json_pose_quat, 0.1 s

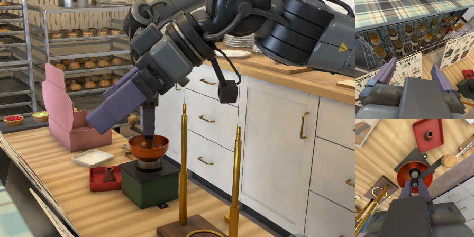R 338 -348 194, 0 0 -100, -16 -99 0, 22. L 454 159 404, 75 -16 -64, -21 -98 0, 94. Base. Camera 469 706 564, -18 -93 -31, -98 19 1
{"right": {"position": [0.338, -0.348, 0.194], "rotation": [0.001, -0.997, 0.079, -0.002], "gripper": 0.022}, "left": {"position": [0.454, 0.159, 0.404], "rotation": [0.043, 0.902, -0.095, 0.419], "gripper": 0.094}, "base": [0.000, 0.000, 0.000]}

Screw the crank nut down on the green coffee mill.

{"right": {"rotation": [0.001, -0.997, 0.071, -0.002], "gripper": 0.024}}
